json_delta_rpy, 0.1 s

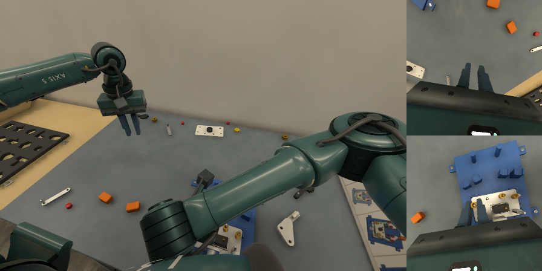R 282 93 73, 49 0 -87, 1 -100 0, 13. L 430 348 169, -1 0 -100, -48 88 0, 18. Base. Head 17 40. Camera 111 25 488, 73 22 -64, 29 -96 0

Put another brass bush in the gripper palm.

{"right": {"position": {"x": 0.3, "y": 0.2, "z": -1.2}, "grip": 0.00}}
